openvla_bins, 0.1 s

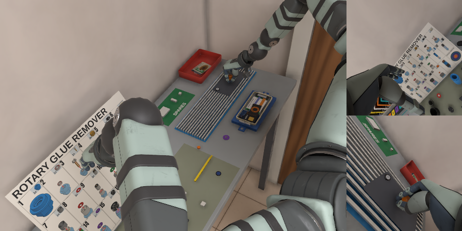R 239 -150 1310, 10 65 75, -83 -36 42, 0, tips 14 34 104, 21 43 106, 4 44 105, -9 36 47. L -135 117 677, 11 69 71, 83 32 -45, 81, tips 13 10 103, 18 -89 104, 3 -89 105, -11 -90 102. Base. Camera 879, -11 -69 -71

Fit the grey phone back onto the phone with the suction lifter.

127 126 126 128 128 128 0 128 127 129 128 128 128 128 128 128 128 128 128 128 128 128 128 128 128 255 128 128 128 128 128 128 128 128 128 128 128 128 128 128 128
